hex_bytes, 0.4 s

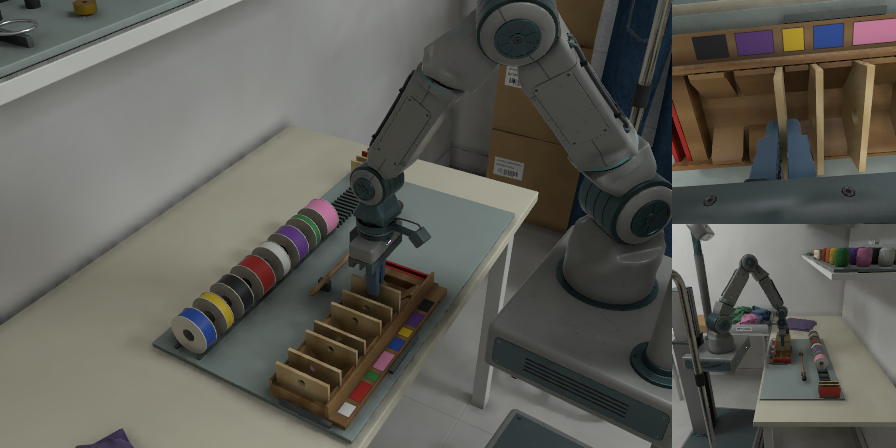R 56 808 968, 0 100 -1, -52 -1 -85, 5. Base. Camera 897, -1 57 82, 100 2 0

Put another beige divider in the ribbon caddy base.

7FD80489D800800800FF8800800800
